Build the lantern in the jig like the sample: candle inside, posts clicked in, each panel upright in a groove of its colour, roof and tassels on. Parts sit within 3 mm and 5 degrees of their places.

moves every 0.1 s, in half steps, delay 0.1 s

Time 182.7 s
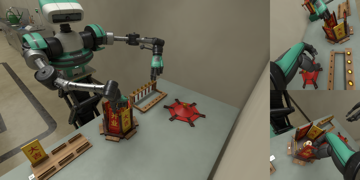C533 R472633394487599496532508595000t515540624i523551625m506553624r490543556l478542551e399585402 L530615459500600500513500599033t515478624i524429625m506429626r490460566l479461559e497579555

R502504500
R502504499
R502504499
R501502496502500499500
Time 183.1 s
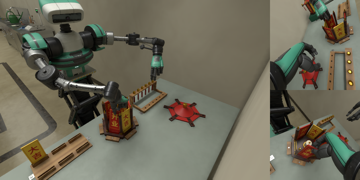C533 R473634394486599496531508595000t515540624i523551625m506553624r490543556l478542551e400585403 L530615459500600500513500599033t515478624i524429625m506429626r490460566l479461559e497579555

R496502493507500496500
R491502488510500492500
R488504483511500490500
R488502483511500490500
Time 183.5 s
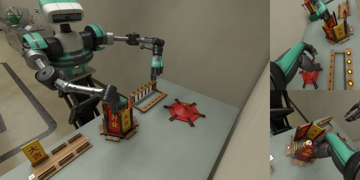C533 R472635392490600501532503595000t515540624i523551625m506553624r490543556l478542551e399586403 L530615459500600500513500599033t515478624i524429625m506429626r490460566l479461559e497579555

R489502487510500492500
R492502492507500496500t510543472i492471482
hold
hold
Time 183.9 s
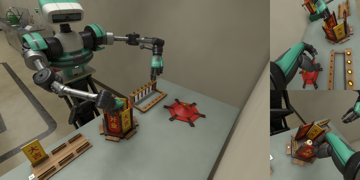C533 R470636390495600507532495595000t515539624i523551625m506553624r490543556l478542551e396587401 L530615459500600500513500599033t515478624i524429625m506429626r490460566l479461559e497579555

hold
R497502497502500499500
R495506495505500497500t509538478i493474484m499485491r500501499
R497508497t508531485i494477488m499488494l500500499
R498506500t507524490i495481490m500492496r500501498l500501499
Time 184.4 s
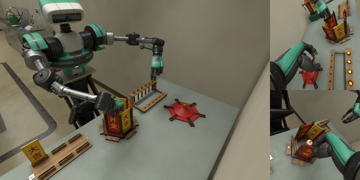C533 R470636390496600508532494595000t515539624i523551625m506553624r490543556l478542551e396588401 L530615459500600500513500599033t515478624i524429625m506429626r490460566l479461559e497579555

R500506500t506516494i497486494m500496498
R500506500t504511497i498492497m502498499
Rt502508498i497494498m500499500r500500501l500499500
Rt500507498i495495498m500500499l501499501
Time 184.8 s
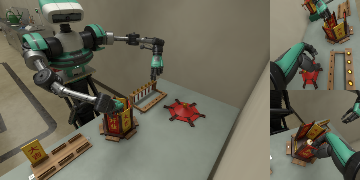C533 R470637390496600509531493595000t517538625i527550625m506553625r490544554l478543550e396588401 L530615459500600500513500599033t515478624i524429625m506429626r490460566l479461559e497579555

Rt500506498i498496498m500500499r500499503l501499502
Rt500505499r500499503l501499503
Rt500503499i499497499m500499500r500499502l500499501
Rt500501500i500499500m500499500r500500499l500500499
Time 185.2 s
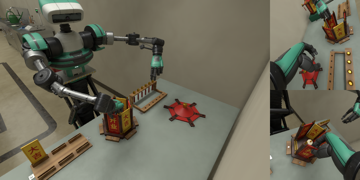C533 R469637390496600509531493595001t516538625i524552626m507555625r490543557l478542552e396588401 L530615459500600500513500599033t515478624i524429625m506429626r490460566l479461559e497579555

Rt501500500i500500501m499500500
Rt500499500i500501500m500501500
Rt500498500i499502500m500502500r500501499
Rt500497500i500502500m500503500
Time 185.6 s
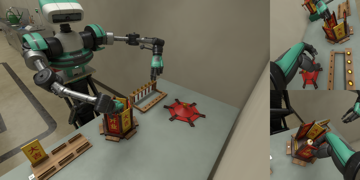C533 R469638389496600509531493595003t516536625i524553626m506555625r490542556l478542551e396588401 L530615459500600500513500599033t515478624i524429625m506429626r490460566l479461559e497579555

Rt500495500i500507500m500506500r500500501l500500501
Rt500490499i500513499m500511500r500500503l501499504
Ri500514499m500510500r500497506l500499503
Ri500509499r500498507l501498505
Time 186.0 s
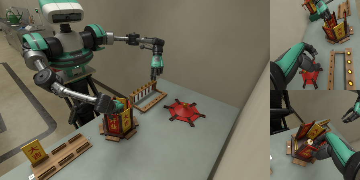C533 R469638390496600509531493595018t515529624i523562626m506564625r490543558l478541553e396588401 L530615459500600500513500599033t515478624i524429625m506429626r490460566l479461559e497579555

Rl500500503
Rl500500503
Rr500500502l500500502
hold
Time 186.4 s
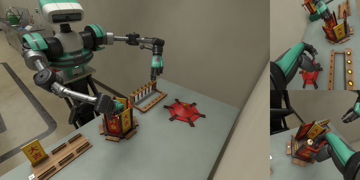C533 R469638390496600509531493595028t515525624i524568625m506568625r490541564l478540557e396588401 L530615459500600500513500599033t515478624i524429625m506429626r490460566l479461559e497579555

Rr500500502
Rl501500501
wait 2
Rl500499501
R500500502
R501500504
R501498504
R501498504
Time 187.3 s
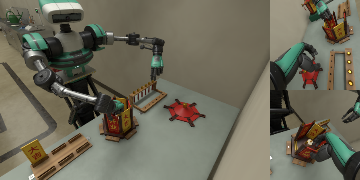C533 R470638390496600509531493595028t515525624i524568625m506568625r490541566l478539560e396589401 L530615459500600500513500599033t515478624i524429625m506429626r490460566l479461559e497579555

R499500504
R499500504
R501500504
hold
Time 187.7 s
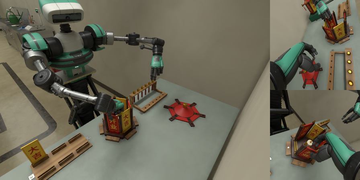C533 R470638391496600509531493595028t515525624i524568625m506568625r490541566l478539560e396589401 L530615459500600500513500599033t515478624i524429625m506429626r490460566l479461559e497579555

hold
hold
hold
R498498500
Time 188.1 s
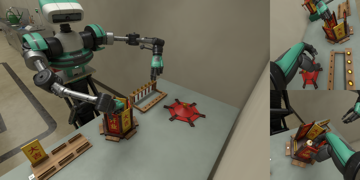C533 R470638391496600509531493595028t515525624i524568625m506568625r490541566l478539560e396589401 L530615459500600500513500599033t515478624i524429625m506429626r490460566l479461559e497579555

R499498498
hold
hold
hold
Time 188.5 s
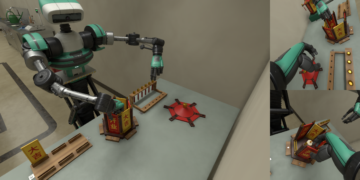C533 R470638391496600509531493595028t515525624i524568625m506568625r490541566l478539560e396589401 L530615459500600500513500599033t515478624i524429625m506429626r490460566l479461559e497579555

R498496491
R495492485
R496488489
R499482496
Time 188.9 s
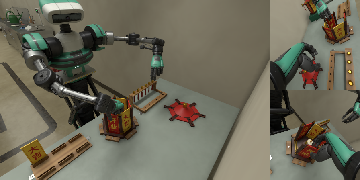C533 R469637389496600509531493595028t515525624i524568625m506568625r490541566l478539560e397588401 L530615459500600500513500599033t515478624i524429625m506429626r490460566l479461559e497579555

R500468500
R498450500
R493428496500510500500
R487412493500522500500e451484462
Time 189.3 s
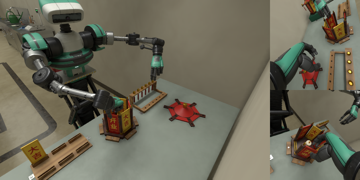C533 R469631389496600509531493595028t515525624i524568625m506568625r490541566l478539560e396586400 L530615459500600500513500599033t515478624i524429625m506429626r490460566l479461559e497579555

R473412485498532500500
R457424480498536500500
R444438475500538500500
R437452471500538500500
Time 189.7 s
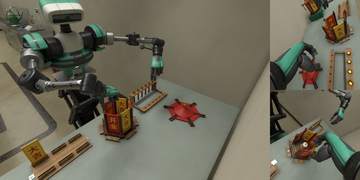C533 R464613386498600508550494586028t515525624i524568625m506568625r490541566l478539560e383584391 L530615459500600500513500599033t515478624i524429625m506429626r490460566l479461559e497579555

R434466468500540500500
R432478468500540500500
R432486468500540500500
R434492468500540500500
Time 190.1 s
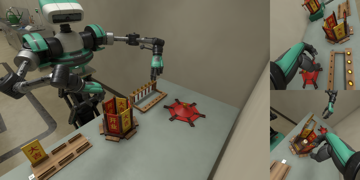C533 R451606380501600507572494569028t515525624i524568625m506568625r490541566l478539560e363586385 L530615459500600500513500599033t515478624i524429625m506429626r490460566l479461559e497579555

R433498470500540500500
R435502470498540500500e401486503
R437504469498540500500e406482509
R437506471500540498500
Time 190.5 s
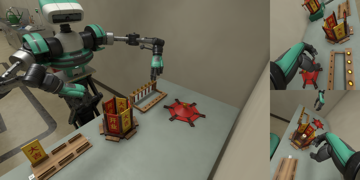C533 R437605374504600505589494545028t515525624i524568625m506568625r490541566l478539560e343585385 L530615459500600500513500599033t515478624i524429625m506429626r490460566l479461559e497579555

R437510471500540498500
R437512471500540500500
R437514469498540500500
R439518471498542500500
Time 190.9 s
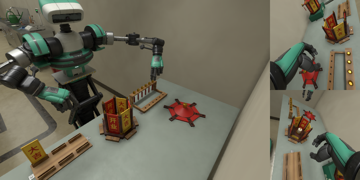C533 R424606368506600504598493518028t515525624i524568625m506568625r490541566l478539560e324581389 L530615459500600500513500599033t515478624i524429625m506429626r490460566l479461559e497579555

R439520471500542500500
R437522471500540500500
R437524469498540500500
R435526470498540500500
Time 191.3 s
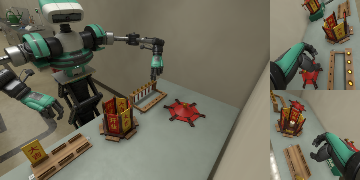C533 R411610362507600501599493488028t515525624i524568625m506568625r490541566l478539560e308571397 L530615459500600500513500599033t515478624i524429625m506429626r490460566l479461559e497579555

R435530470500540500500
R434536468500540502500
R432542468498542501500e473460537
R432550468498540500500e478468532
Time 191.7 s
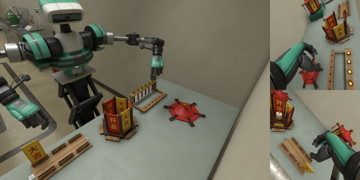C533 R397617355507600498591492460028t515525624i524568625m506568625r490541566l478539560e300559406 L530615459500600500513500599033t515478624i524429625m506429626r490460566l479461559e497579555

R437560471498538500500
R444568475498536501500
R465572484498526501500
R485566492500514500500
